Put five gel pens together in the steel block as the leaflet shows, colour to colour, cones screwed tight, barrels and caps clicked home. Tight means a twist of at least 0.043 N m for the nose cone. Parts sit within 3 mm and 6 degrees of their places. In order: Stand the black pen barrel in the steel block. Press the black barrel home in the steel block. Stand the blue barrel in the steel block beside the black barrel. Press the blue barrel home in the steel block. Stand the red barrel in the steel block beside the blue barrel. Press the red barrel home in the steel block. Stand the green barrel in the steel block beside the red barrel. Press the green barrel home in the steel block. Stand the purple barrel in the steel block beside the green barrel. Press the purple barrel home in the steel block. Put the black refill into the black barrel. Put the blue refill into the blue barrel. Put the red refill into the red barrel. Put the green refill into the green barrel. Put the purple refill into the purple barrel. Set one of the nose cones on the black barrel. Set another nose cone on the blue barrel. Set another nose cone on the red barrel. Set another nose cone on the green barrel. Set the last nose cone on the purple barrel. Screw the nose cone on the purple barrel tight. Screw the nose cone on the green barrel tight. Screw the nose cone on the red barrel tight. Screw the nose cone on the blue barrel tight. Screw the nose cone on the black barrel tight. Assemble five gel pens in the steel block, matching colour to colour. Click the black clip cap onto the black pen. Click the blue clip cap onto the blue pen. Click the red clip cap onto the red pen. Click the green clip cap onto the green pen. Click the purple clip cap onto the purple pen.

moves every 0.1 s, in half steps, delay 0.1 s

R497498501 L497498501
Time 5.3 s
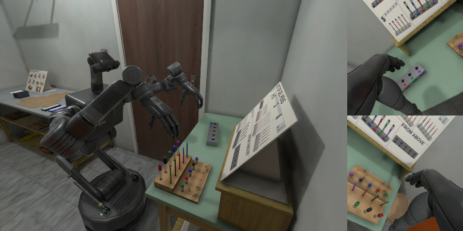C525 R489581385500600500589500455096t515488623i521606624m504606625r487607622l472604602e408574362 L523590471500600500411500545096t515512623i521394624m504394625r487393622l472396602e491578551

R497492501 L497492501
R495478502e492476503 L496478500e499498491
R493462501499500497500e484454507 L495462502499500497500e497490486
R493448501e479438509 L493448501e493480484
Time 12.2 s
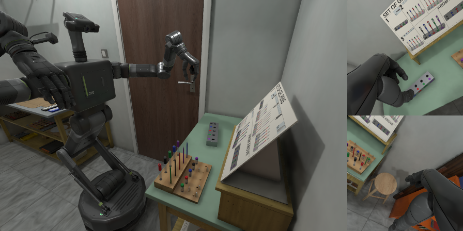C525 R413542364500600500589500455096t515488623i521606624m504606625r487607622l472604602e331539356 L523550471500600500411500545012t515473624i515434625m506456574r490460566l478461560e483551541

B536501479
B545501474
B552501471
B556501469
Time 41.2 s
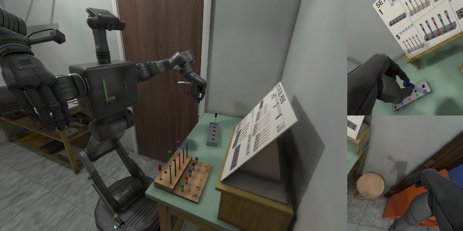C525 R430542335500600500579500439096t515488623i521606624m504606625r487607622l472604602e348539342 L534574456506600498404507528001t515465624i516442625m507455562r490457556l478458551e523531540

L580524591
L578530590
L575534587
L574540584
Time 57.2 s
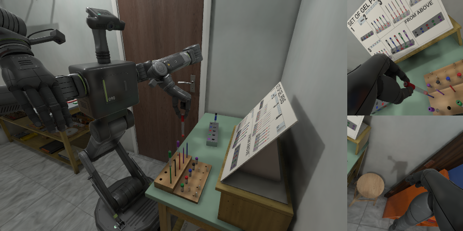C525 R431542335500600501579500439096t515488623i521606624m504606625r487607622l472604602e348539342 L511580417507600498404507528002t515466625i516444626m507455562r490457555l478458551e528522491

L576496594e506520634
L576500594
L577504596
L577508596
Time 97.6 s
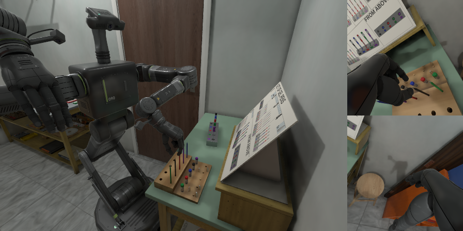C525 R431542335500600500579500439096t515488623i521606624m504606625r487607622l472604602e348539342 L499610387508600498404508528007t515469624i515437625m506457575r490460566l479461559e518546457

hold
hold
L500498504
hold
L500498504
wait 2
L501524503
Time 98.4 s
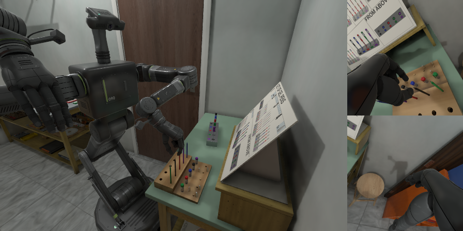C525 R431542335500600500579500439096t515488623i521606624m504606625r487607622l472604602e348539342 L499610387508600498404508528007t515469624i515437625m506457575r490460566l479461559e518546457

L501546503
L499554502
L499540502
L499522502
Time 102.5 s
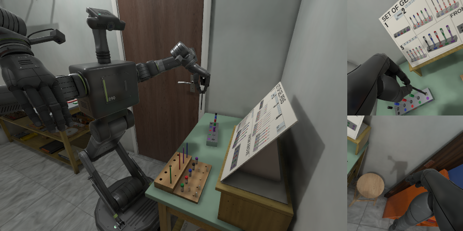C525 R431542335500600500579500439096t515488623i521606624m504606625r487607622l472604602e348539342 L537562450508600497404508528000t516461624i516447625m506456565r490458558l479459553e526528532

L562514601m500499499r500499499
L562518601i502510496
L562522601t502490497r500500499
L561524598
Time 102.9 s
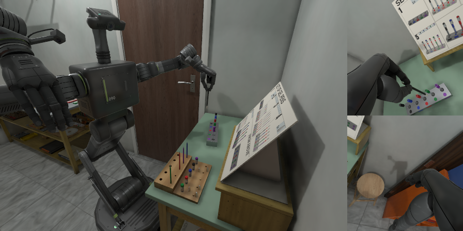C525 R431542335500600500579500439096t515488623i521606624m504606625r487607622l472604602e348539342 L549566470508600498404508528000t515461623i517447625m506455563r490457557l478458551e516538553

L561526598
L560528596
L560534596
L560538596
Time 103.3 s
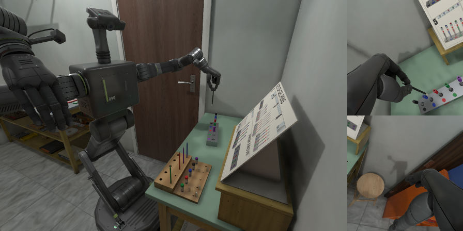C525 R430542335500600500579500439096t515488623i521606624m504606625r487607622l472604602e348539342 L561571490508600498404508528000t516461624i517447625m506455563r490457556l478458551e504545567

L555540587
Re501500498 L547542575e464520524
L533542552
L517540526
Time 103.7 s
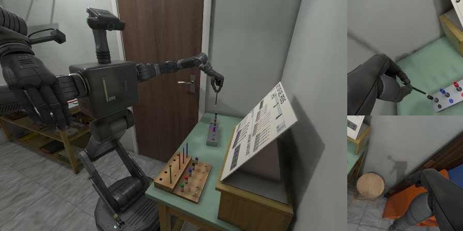C525 R430542336500600500579500439096t515488623i521606624m504606625r487607622l472604602e348539342 L571580507508600498404508528000t516461624i517447625m506455563r490457556l478458551e495549573

L505528504
L501514498t502493498i501506498m500500499
Lt502496499i500503499m500501500r500500501
Lt501496499m500501502l500501501
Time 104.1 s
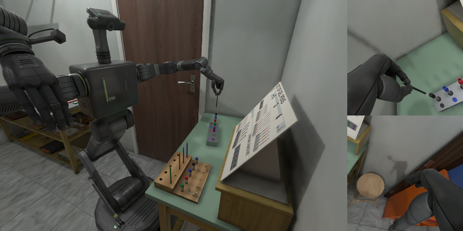C525 R431542335500600500579500439096t515488623i521606624m504606625r487607622l472604602e348539342 L572585509508600498404508528000t516461624i517446625m506455563r490457556l478458551e493550575

Lm500501503r500501502l500501502
Lr500501502
hold
hold
hold
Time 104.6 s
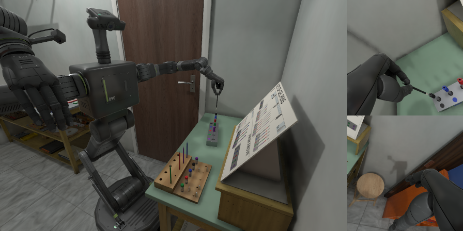C525 R431542336500600500579500439096t515488623i521606624m504606625r487607622l472604602e348539342 L572585509508600498404508528000t516462624i516446625m506456566r490458559l478459553e493550575

hold
L500500494
hold
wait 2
L503506499
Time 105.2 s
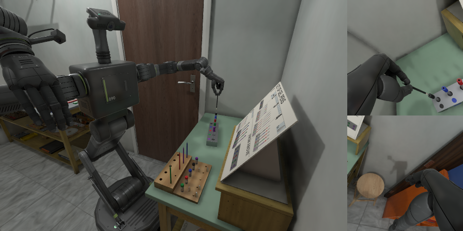C525 R431542336500600500579500439096t515488623i521606624m504606625r487607622l472604602e348539342 L572585508508600498404508528000t516462624i516446625m506456566r490458559l478459553e493550574

L502514501
L502518501
L500518500
L501516498
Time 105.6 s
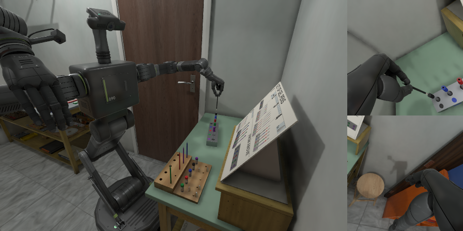C525 R431542336500600500579500439096t515488623i521606624m504606625r487607622l472604602e348539342 L573587509508600498404508528000t516462624i516446625m506456566r490458559l478459553e493550575

L501514498
L501508498
hold
hold
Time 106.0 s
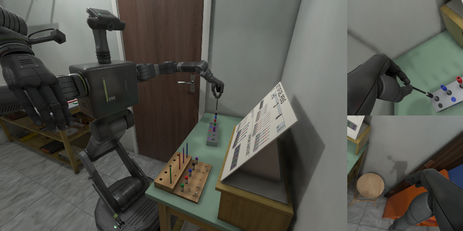C525 R431542336500600500579500439096t515488623i521606624m504606625r487607622l472604602e348539342 L573590508508600498404508528000t516462624i516446625m506456566r490458559l478459553e493550575

hold
hold
L502520496502500501500
L502544494504500502500
L500568494
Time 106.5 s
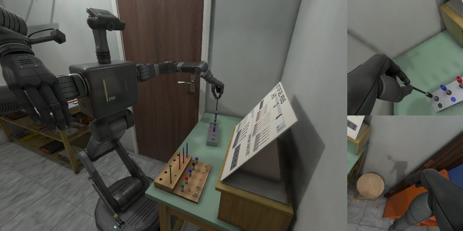C525 R430542336500600500579500439096t515488623i521606624m504606625r487607622l472604602e348539342 L573594508508600499404508528000t516462624i516446625m506456566r490458559l478459553e493550574

L500578496
L499582497
L500576500
L501558498
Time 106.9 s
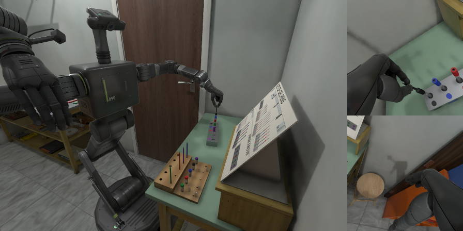C525 R431542336500600500579500439096t515488623i521606624m504606625r487607622l472604602e348539342 L573610508507600499404507528000t516462624i516446625m506456566r490458559l478459553e495549574

L501538498
L500520500
hold
hold
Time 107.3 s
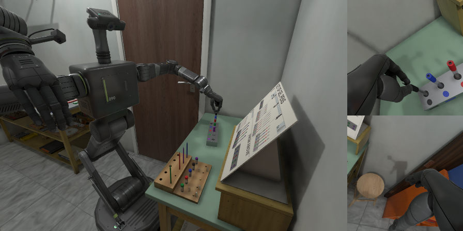C525 R431542336500600500579500439096t515488623i521606624m504606625r487607622l472604602e348539342 L573615508507600499404507528000t516462624i516446625m506456566r490458559l478459553e496549573

hold
Lt500498499i500502499
Lt499500500i500501500
L501498498t500501500i500499500
Lt500502500i500498500
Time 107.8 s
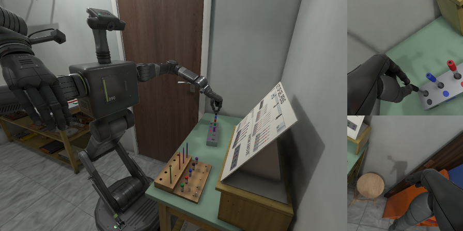C525 R431542336500600500579500439096t515488623i521606624m504606625r487607622l472604602e348539342 L573615508507600499404507528000t516463624i516445626m506456566r490458559l478459553e496549573

Lt501502500i500498500
Lt501503500i500497500
Lt500505500i499494500m500500502r500500502l500500502
Lt499504500i499494500r500501505l500500503
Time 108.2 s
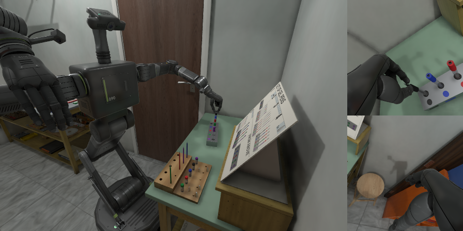C525 R431542336500600500579500439096t515488623i521606624m504606625r487607622l472604602e348539342 L573615508507600499404507528001t516465624i516443625m506456566r490458559l478459553e496549573

Lm500500502l501502505
Lm500500502r500501504l501502503
L501484498m500500502r500500502l501501503
L501458498m500500502r500500502
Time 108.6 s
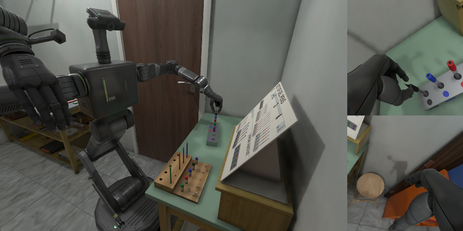C525 R431542336500600500579500439096t515488623i521606624m504606625r487607622l472604602e348539342 L573615508507600499404507528007t516468624i515438625m506456569r490460564l479461558e496549573

L491446485m500500502
L475454462m500500502
L457468435m500500502
L446478415m500500502
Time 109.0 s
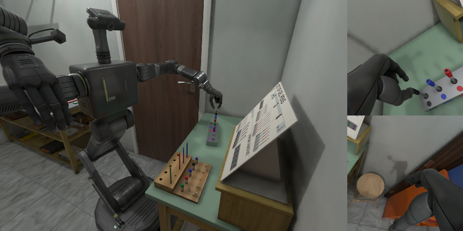C525 R430542336500600500579500439096t515488623i521606624m504606625r487607622l472604602e348539342 L568606501508600499404508528007t515469624i515437626m507456572r490459566l479461559e496549573

L441486407
L438490403m500500502
L438492403
L438492403e563486441
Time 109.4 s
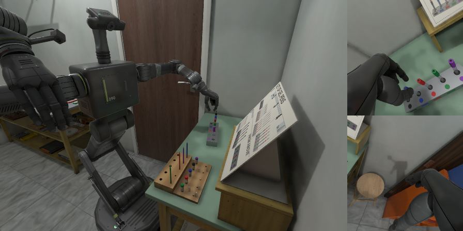C525 R430542335500600500579500439096t515488623i521606624m504606625r487607622l472604602e348539342 L558603485508600499404508528007t515469624i515437625m507456574r490459566l479461559e503548568

L438494403
Re496496505 L438496403e568478418
Re505508498 L436498403498502499500e566480406
L438494403e563480394
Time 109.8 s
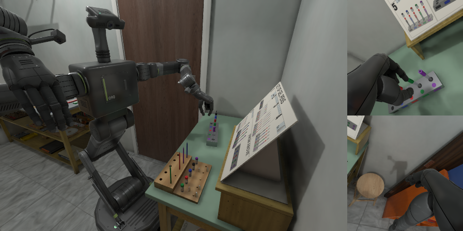C525 R431542335500600500579500439096t515488623i521606624m504606625r487607622l472604602e347538342 L545603466508600499404508528007t515469624i515437625m507456574r490459566l479461559e516545554

L437498405e558486385
L437498405499500502500e550488373
L436502407e540492370
L437500405e531496370
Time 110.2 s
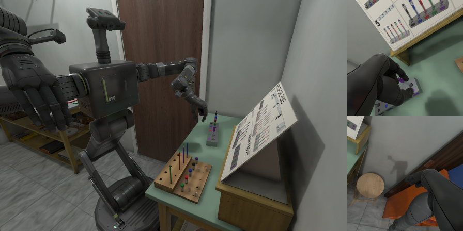C525 R431542335500600500579500439096t515488623i521606624m504606625r487607622l472604602e348539342 L531602444508600498404508528007t515469624i515437625m507456574r490459566l479461559e530542526

L437502405e520500366
L437506405e510504366
L441510411498500499500e499508374
L447516422e494512394
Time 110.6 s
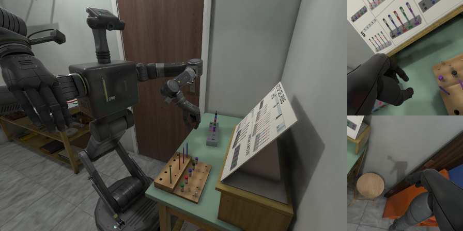C525 R431542335500600500579500439096t515488623i521606624m504606625r487607622l472604602e348539342 L521603427508600498404508528007t515469624i515437625m507456574r490459566l479461559e533542505

L464524446e491516423
L484530476
L497528497
hold
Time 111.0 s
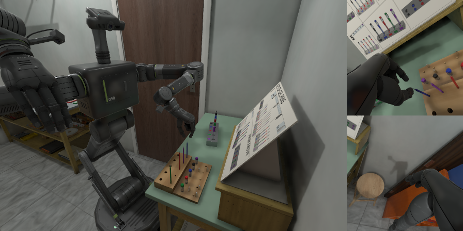C525 R431542335500600501579500439096t515488623i521606624m504606625r487607622l472604602e348539342 L514609417508600498404509528007t515469624i515437625m507456574r490459566l479461559e531546489

hold
hold
L499498502
hold
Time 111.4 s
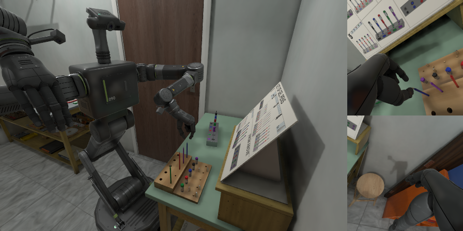C525 R431542335500600500579500439096t515488623i521606624m504606625r487607622l472604602e348539342 L514610417508600498404509528007t515469624i515437625m507456574r490459566l479461559e531546489

hold
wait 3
L500498504
L500498506
hold
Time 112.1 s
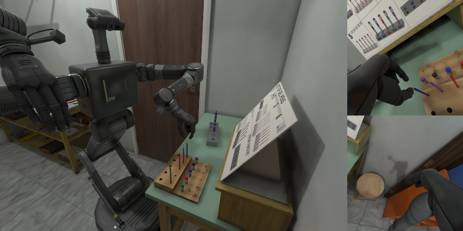C525 R431542335500600500579500439096t515488623i521606624m504606625r487607622l472604602e348539342 L514610418508600498404509528007t515469624i515437625m507456574r490459566l479461559e531546489

hold
hold
L501524503
L502548501
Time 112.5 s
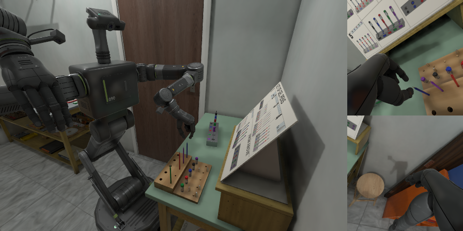C525 R430542335500600500579500439096t515488623i521606624m504606625r487607622l472604602e348539342 L514611418508600497404509528007t515469624i515437625m507456574r490459566l479461559e531547489

L501554503
L501542503
L501522503
L499508502
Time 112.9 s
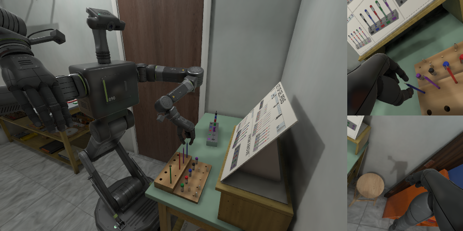C525 R431542335500600500579500439096t515488623i521606624m504606625r487607622l472604602e348539342 L515619418508600498404508528007t515469624i515437625m507456574r490459566l479461559e531552488

hold
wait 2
Lt499496500i500505500
hold
Lt500496500i501506500
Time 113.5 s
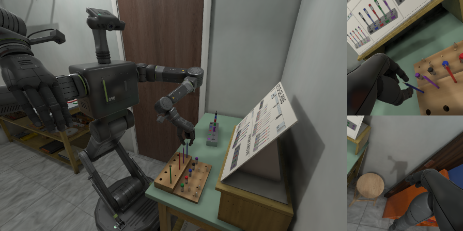C525 R431542335500600500579500439096t515488623i521606624m504606625r487607622l472604602e348539342 L514620418508600498404509528004t515467624i515440626m507456574r490459566l479461559e531553488

Lt500496500i501506500
Lt500496500i501506500
Lt500496500i501506499
Lt500499500i500503499
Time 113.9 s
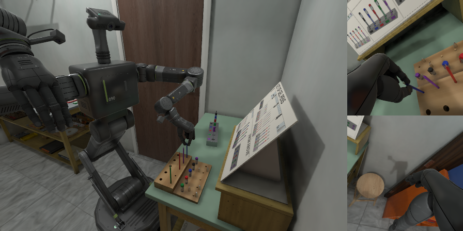C525 R431542335500600500579500439096t515488623i521606624m504606625r487607622l472604602e348539342 L514620418508600498404509528000t515463625i516445626m507456574r490459566l479461559e531553488

Lt501494498i501507497m500501499r500500499l500500499
Lt502489496i502510496m500500497r500500497l500500497
Lt502488496i502511496l501500497
L501492503t501488496i502511496m500500497r500500497e499490497
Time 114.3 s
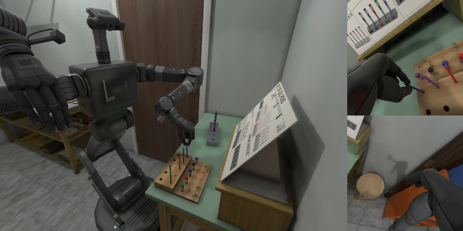C525 R431542335500600500579500439096t515488623i521606624m504606625r487607622l472604602e348539342 L515620418508600498404509528000t515462624i517447625m507456572r490460563l479461557e531552488

L501478503t501489496m500500497r500500497l501499498e500482500
L499460502t501493497i501508497m500500497l500500498e500474500
L499446502t502496499i500505499m500500497r500500497l500500498e502470505
L503432503m500500497r500499498l500499498e503462510
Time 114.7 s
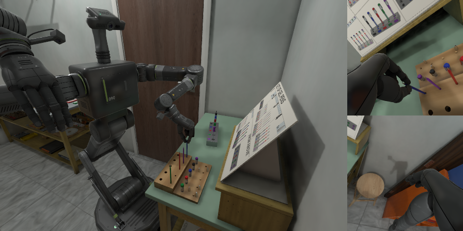C525 R431542335500600500579500439096t515488623i521606624m504606625r487607622l472604602e348539342 L514615418508600498404509528000t514462624i517447625m507456569r490460561l479460555e531550488

L506418507e503454519
L512408518l500499500e501448529
L521398532e504446554
L533400550e503448577
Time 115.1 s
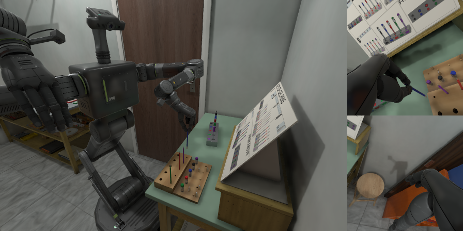C525 R431542335500600500579500439096t515488623i521606624m504606625r487607622l472604602e348539342 L516599420508600497404509528000t515463624i517447626m507456566r490459559l479459553e532541492

L546408566t502494498i501505498m500500501e499458599
L554426578e493472612
L560440587e486484624
L564454593
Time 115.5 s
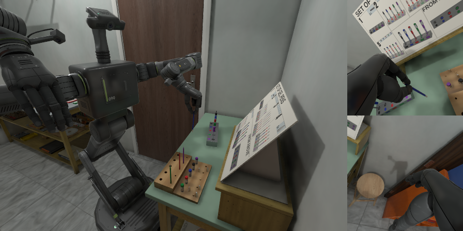C525 R431542335500600500579500439096t515488623i521606624m504606625r487607622l472604602e348539342 L525582433508600497404509528000t515462624i517447626m507456567r490459559l478459554e531532511

L567464596
L570472598t501494498i500506498
L570482598
L570488598t502493498i501507498m500500499
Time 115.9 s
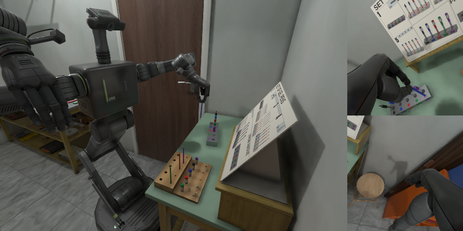C525 R431542335500600500579500439096t515488623i521606624m504606625r487607622l472604602e348539342 L540575455508600497404508528000t515462624i516447626m507456567r490459559l478459554e523536542

L571494600t502492498i502508497m500500498r500499499l500500499
L569500600t502491497i502509496m500500497r500499498l500499498
L570506598t502490497i502510496m500499498
L570510598t502489496i501511496m500499498r499499498
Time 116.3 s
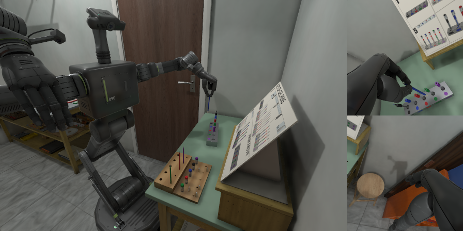C525 R431542335500600500579500439096t515488623i521606624m504606625r487607622l472604602e348539342 L552574472508600497404508528000t515462624i517447625m507456565r490458558l478459552e514541556

L568516597l500500499
L564524591
L557530577
L540534555
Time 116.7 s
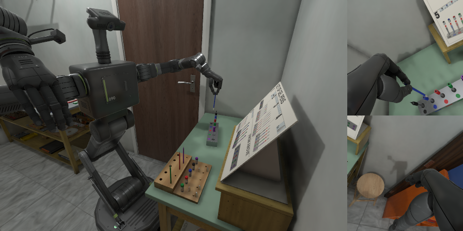C525 R430542336500600500579500439096t515488623i521606624m504606625r487607622l472604602e348539342 L565578491508600497404508528000t515461624i516447626m507455563r489457556l478458551e503546568

L520536525
L505530504
Lt501493498i501507497
Lt501496499i501504498m500500501l501500501
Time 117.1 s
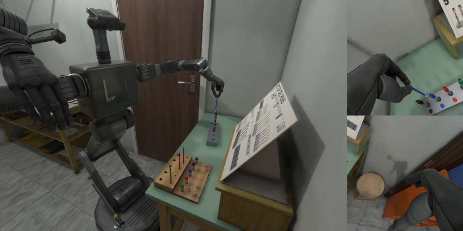C525 R431542335500600500579500439096t515488623i521606624m504606625r487607622l472604602e348539342 L569585496508600497404508528000t515462624i516447626m507455563r489457556l478458551e499548571

Lm500501502r500501501
Li501505499r500501502l501501502
Lm500501502
hold
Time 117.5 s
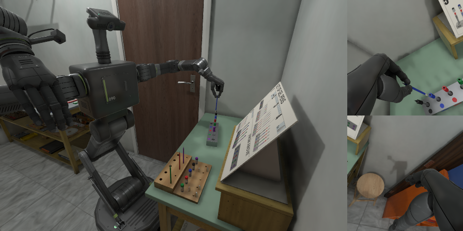C525 R431542335500600500579500439096t515488623i521606624m504606625r487607622l472604602e348539342 L569585496508600497404509528000t515462624i517446626m507456565r490458558l479459553e499548571

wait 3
L501500498
L502500496
hold
hold
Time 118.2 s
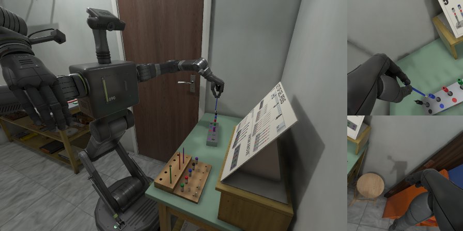C525 R431542336500600500579500439096t515488623i521606624m504606625r487607622l472604602e348539342 L569585496508600497404509528000t515462624i517447626m507456566r490458559l479459553e499548571

hold
L505502493
L507506488
L506510490
L504512495
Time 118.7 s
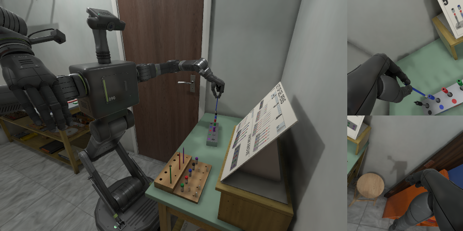C525 R430542336500600500579500439096t515488623i521606624m504606625r487607622l472604602e348539342 L570585495508600497404509528000t515462624i517447626m507456566r490458559l479459553e500548570

L501512498
L501514498
L500514500
L500514500
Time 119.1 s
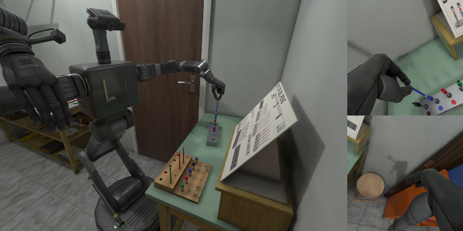C525 R431542335500600500579500439096t515488623i521606624m504606625r487607622l472604602e348539342 L570588494508600497404508528000t515462624i517447626m507456566r490458559l479459553e501548570

hold
L501502498
hold
hold
hold
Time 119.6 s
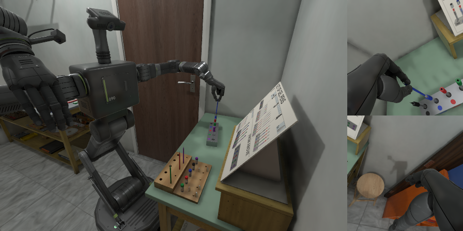C525 R431542335500600500579500439096t515488623i521606624m504606625r487607622l472604602e348539342 L570590494508600497404509528000t515462624i517447626m507456566r490458559l479459553e501548570

L498520504496500498500
L496542509493500497500
L494568509493500497500
L497578503
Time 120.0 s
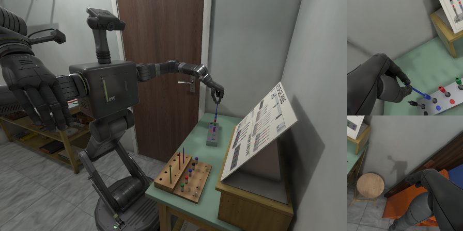C525 R431542335500600500579500439096t515488623i521606624m504606625r487607622l472604602e348539342 L570595495509599494404511528000t515462624i517447626m507456566r490458559l479459553e499548571

L498584499
L501576498
L501558498
L501540498
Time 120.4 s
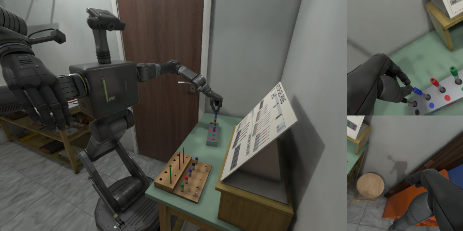C525 R431542335500600500579500439096t515488623i521606624m504606625r487607622l472604602e348539342 L569612495510599493405511528000t515462624i517447626m507456566r490458559l479459553e500548570

L500520500
hold
hold
hold
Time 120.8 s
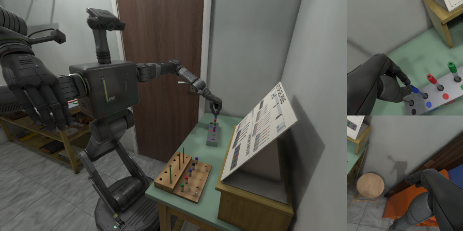C525 R431542336500600500579500439096t515488623i521606624m504606625r487607622l472604602e348539342 L569615496510599493405511528000t515462624i517447626m507456566r490458559l479459553e500548570

Lt501497499i500502499
Lt500501500i500501500
Li500499500
Lt500502500i500499500
